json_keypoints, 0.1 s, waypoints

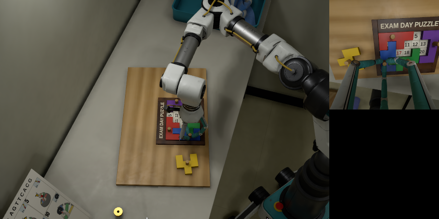R 361 -370 835, -2 -2 -100, -94 -35 2, 10, tips 0 -10 199, 10 7 200, -11 7 199. Camera 889 252 2166, -32 -48 -82, -82 58 -1
{"arm": {"points": [363.8, -367.6, 955.3, 375.8, -364.2, 835.0, 347.2, -374.8, 835.7], "thumb": [0.0, -10.2, 198.8], "index": [10.0, 6.9, 199.6], "middle": [-10.5, 6.7, 199.4]}}

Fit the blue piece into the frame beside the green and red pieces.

{"arm": {"points": [364.1, -368.2, 957.1, 377.9, -362.9, 836.7, 345.4, -375.2, 837.5], "thumb": [0.0, -13.1, 198.3], "index": [12.0, 8.1, 198.6], "middle": [-13.0, 7.8, 198.3]}}
